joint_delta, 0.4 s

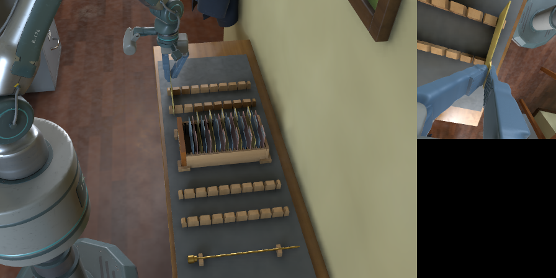R joints -30 34 105 1 41 -53, 493 267 90, -1 0 -100, -99 13 1, 1. Torso joints 221. Base. Camera 305 -898 1041, 18 66 -73, 97 -26 1

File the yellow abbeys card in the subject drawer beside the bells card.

R501472497499531500499
